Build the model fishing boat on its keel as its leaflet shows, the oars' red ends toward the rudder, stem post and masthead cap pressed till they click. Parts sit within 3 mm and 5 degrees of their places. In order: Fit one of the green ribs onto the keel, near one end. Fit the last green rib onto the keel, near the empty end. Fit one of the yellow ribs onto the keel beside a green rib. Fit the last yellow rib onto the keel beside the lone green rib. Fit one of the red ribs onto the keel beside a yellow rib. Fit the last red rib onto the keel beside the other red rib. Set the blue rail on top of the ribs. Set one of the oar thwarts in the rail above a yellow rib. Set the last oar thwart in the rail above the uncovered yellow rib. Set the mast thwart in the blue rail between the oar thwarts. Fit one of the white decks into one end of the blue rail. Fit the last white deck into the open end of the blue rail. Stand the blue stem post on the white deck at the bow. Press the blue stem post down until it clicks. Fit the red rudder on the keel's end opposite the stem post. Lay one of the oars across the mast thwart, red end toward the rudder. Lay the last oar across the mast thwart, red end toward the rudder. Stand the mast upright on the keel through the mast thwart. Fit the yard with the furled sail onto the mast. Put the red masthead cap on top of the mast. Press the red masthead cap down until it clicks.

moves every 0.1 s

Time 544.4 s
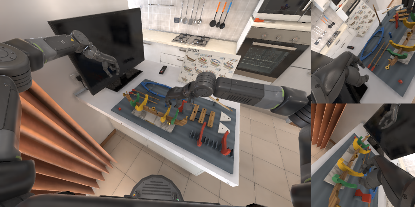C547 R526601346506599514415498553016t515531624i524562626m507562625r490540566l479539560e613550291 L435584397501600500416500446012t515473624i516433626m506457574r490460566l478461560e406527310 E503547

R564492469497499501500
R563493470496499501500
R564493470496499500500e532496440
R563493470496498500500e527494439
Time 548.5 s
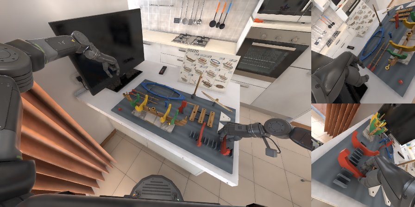C547 R593634314502600504413499549008t515533625i524557626m507556626r490540566l479539560e636552236 L434584398501600500416500445012t515473624i516433626m506457574r490460566l478461560e406528311 E503547

Rt500506498i499496499m499499499r500500499l500500499
Rt501511497i499494498m499498498r500500497l501500497
Rt501510497
Rm500496498r500500497l501501497
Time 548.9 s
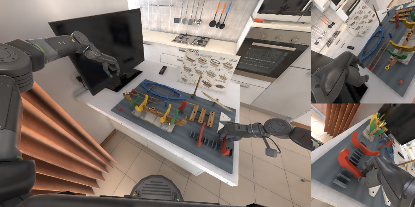C547 R593634314502600504413499549006t515535624i524556626m506556625r490540563l479539557e636552236 L434584398500600500416500445012t515473624i516433626m506457574r490460566l478461560e406528311 E503547

Rr500500497l501500498
Ri499494498l500500498
Rr500500497l500500498
hold
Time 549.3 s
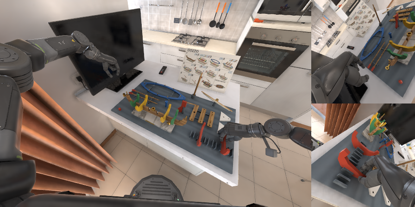C547 R593634314502600504413499549006t515535624i524556626m506556625r491540560l479540554e636552236 L434584398500600500416500446012t515473624i516433626m506457574r490460566l478461560e406528311 E503547

R499495499r500501497l500501498
R499488499500501499500
R497475500
R494460502r499501499l500501498
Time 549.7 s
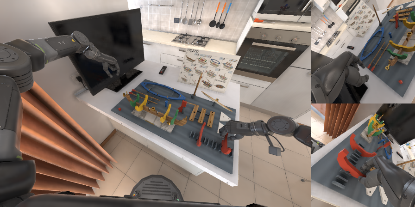C547 R593627314503600504413500550006t515535624i524556626m506556625r491541557l479541553e636551234 L434584398500600500416500446012t515473624i516433626m506457574r490460566l478461560e406528311 E503547

R485448507501500500500
R473442513502500499500
R463443518502500498500r500501499
R456447522502500498500
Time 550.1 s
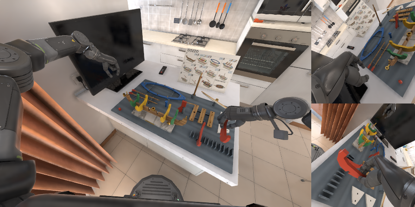C547 R582605320504600507413500550006t515535624i524555625m506556625r490542556l478542551e636550237 L434584398500600500416500445012t515473624i516433626m506457574r490460566l478461560e406528311 E503547

R450453524503500498500e495496544 Le500500500
R446459526504500498500e491492552
R442468528504500498500e486490559
R438481530504500498500e479493565
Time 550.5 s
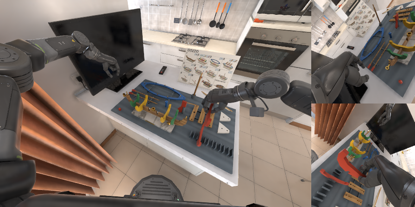C547 R560590332507599511413501550006t515535624i524555625m506556625r490542556l478542551e633547257 L435585398500600500416500446012t515473624i516433626m506457574r490460566l478461560e406528311 E503547

R436494531504500498500e472493566
R436504531505500498500
R436510532505500498500
R435512532505500498500
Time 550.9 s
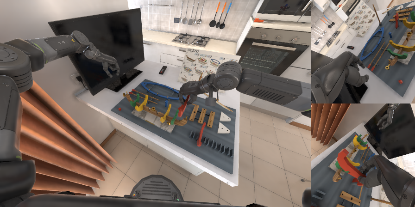C547 R534592345511598517413501550006t515535624i524555625m506556625r490542556l478542551e620545283 L435584397500600500416500446012t515473624i516433626m506457574r490460566l478461560e406527311 E503547

R435513532505500498500
R436512531505500498500e446502547
R438512531505500499500
R441512530505500499500
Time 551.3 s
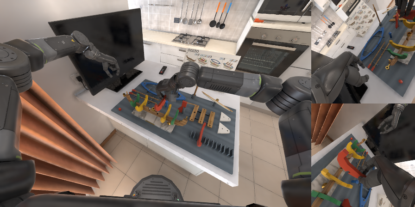C547 R508597359514596523413501550006t515535624i524555625m506556625r490542556l478542551e598546303 L435585397501600500416500445012t515473624i516433626m506457574r490460566l478461560e406527310 E503547

R449514525504500499500
R461515520504500499500
R476518513503500499500
R489524506
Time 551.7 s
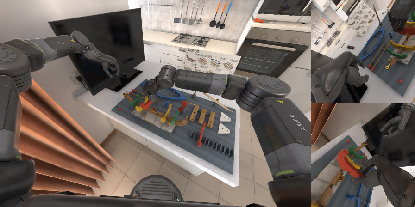C547 R494603367516595526413501550006t515535624i524555625m506556625r490542556l478542551e581550312 L435585397501600500416500445012t515473624i516433626m506457574r490460566l478461560e406527310 E503547

R498522502e495511501
R502514499
R502504500
hold
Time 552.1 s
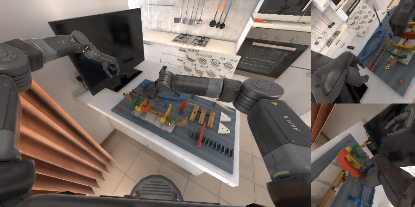C547 R493608367516595527413500550006t515535624i524555625m506556625r490542556l478542551e579553312 L435584397501600500416500446012t515473624i516433626m506457574r490460566l478461560e406527310 E503547

hold
hold
hold
R502499498
hold
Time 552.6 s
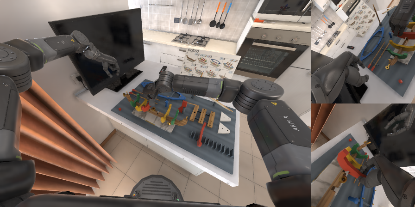C547 R493608367516595527413500550006t515535624i524555625m506556625r490542556l478542551e579553312 L435584397501600500416500445012t515473624i516433626m506457574r490460566l478461560e406527310 E503547

hold
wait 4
R502499498
hold
hold
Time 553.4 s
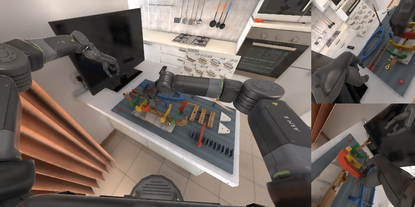C547 R494608367516595527413500550006t515535624i524555625m506556625r490542556l478542551e579553312 L435584397501600500416500446012t515473624i516433626m506457574r490460566l478461560e406527310 E503547

hold
R502501500499500502500
R502503501498501503500
R502505501
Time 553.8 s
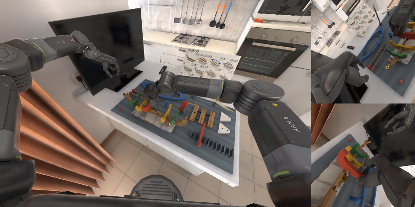C547 R494610367514596525414499551006t515535624i524555625m506556625r490542556l478542551e580554312 L435584397501600500416500446012t515473624i516433626m506457574r490460566l478461560e406527310 E503547

R501506500
R501508500500500501500
R501509499
R501509499
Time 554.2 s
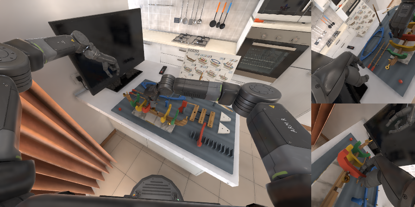C547 R494613368513596524414499551006t515535624i524555625m506556625r490542556l478542551e580557312 L435584397501600500416500446012t515473624i516433626m506457574r490460566l478461560e406527310 E503547

R501509498
R501509499
R501509499
R501508499
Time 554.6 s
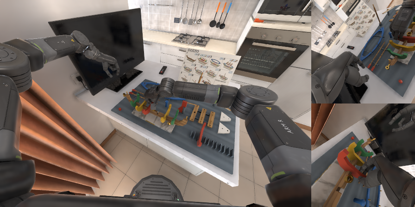C547 R494618368513596524414499551006t515535624i524555625m506556625r490542556l478542551e579559311 L435584397501600500416500446012t515473624i516433626m506457574r490460566l478461560e406527310 E503547

R501507498
R501504499
hold
hold
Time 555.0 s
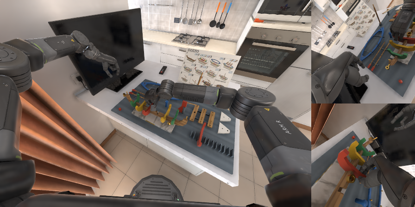C547 R494619368513596525414499551006t515535624i524555625m506556625r490542556l478542551e579561311 L435584397501600500416500446012t515473624i516433626m506457574r490460566l478461560e406527310 E503547

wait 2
Rt500504499i499497499m500498499
Rt501500500i500499500m500499500
Rt500499500i500501500m500501500
Rt500499500i500502500m500502500
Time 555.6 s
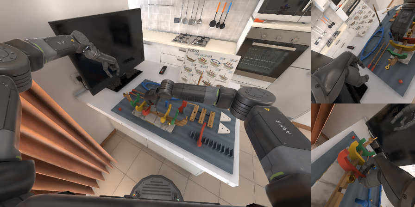C547 R494619368513596525414498551008t515533624i524556626m506556625r490542556l478542551e579561311 L435584397501600500416500445012t515473624i516433626m506457574r490460566l478461560e406527310 E503547

Rt500498500i500503500m500503500
Rt500497500i500503500m500503500
Rt500498500i500505500m500504500r500499502l500499501
Rt500500499r500499504l500499503
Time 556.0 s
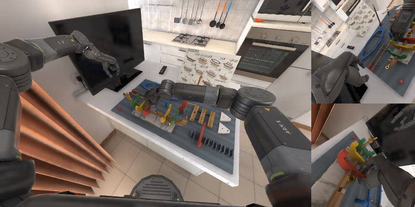C547 R494619368513596525414498551015t515531624i524560626m506560625r490542556l478541551e579560311 L435584397501600500416500446012t515473624i516433626m506457574r490460566l478461560e406527310 E503547

Rt500501500i500502500l500499503
Rr500499506l501499505
R500495498
R500489496r500499505l500500503
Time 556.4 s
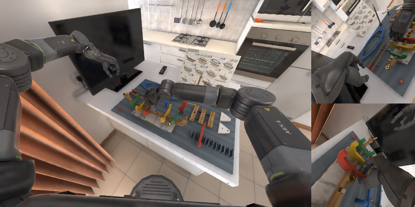C547 R494619368513596524414499551016t515531624i524562626m506562625r490540563l479540556e579560311 L435584397501600500416500446012t515473624i516433626m506457574r490460566l478461560e406527310 E503547

R498479494r500500502l500500502
R498470491r500500502l500500502e501481502
R500469489
R507476487
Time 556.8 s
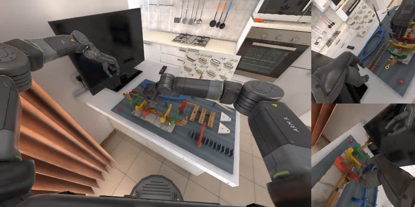C547 R493609365513596525414498551016t515532624i524562626m506562625r490540566l478540559e581554312 L435584397501600500416500446012t515473624i516433626m506457574r490460566l478461560e406527310 E503547

R517483483
R530485476500500499500
R541484468
R549482461
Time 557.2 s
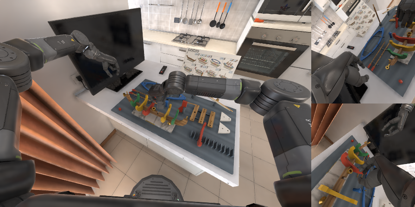C547 R503602356513596525414499551016t515532624i524562626m506562625r490540566l478540559e593550306 L435584397501600500416500446012t515473624i516433626m506457574r490460566l478461560e406527310 E503547

R553481458500499499500e553488467
R555480457e552487460
R554483458500500499500e549488455
R556488459500500499500
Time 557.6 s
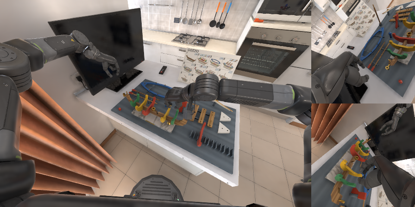C547 R524595339514595526413499550016t515532624i524562626m506562625r490540566l478540559e614546291 L434584397501600500416500446012t515473624i516433626m506457574r490460566l478461560e406527310 E503547

R558499462500500499500
R560513467
R559527472500500499500
R557538478
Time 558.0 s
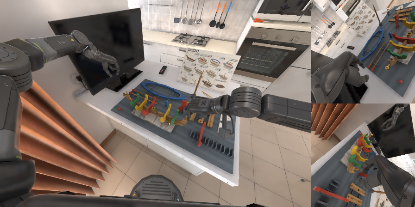C547 R548599326515595527413499550016t515532624i524562626m506562625r490540566l478540559e631549264 L434584398501600500416500445012t515473624i516433626m506457574r490460566l478461560e406527311 E503547

R548543486
R536543493500500499500
R522536499
R511526502e500501499
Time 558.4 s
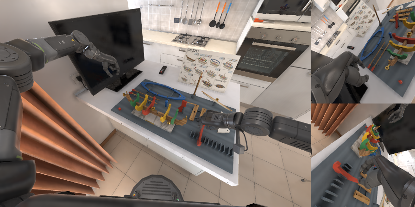C547 R564616322515595528413500550016t515532624i524562626m506562625r490540566l478540559e635552249 L434584398501600500416500445012t515473624i516433626m506457574r490460566l478461560e406527311 E503547

R504515503
hold
hold
hold
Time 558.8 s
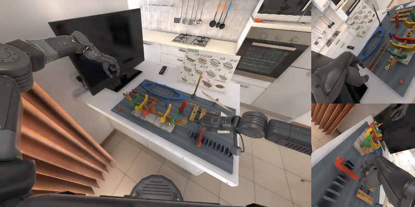C547 R565621323515595527413500550016t515532624i524562626m506562625r490540566l478540559e635553249 L435585398501600500416500446012t515473624i516433626m506457574r490460566l478461560e406528311 E503547

hold
hold
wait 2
R499499499
R498499499
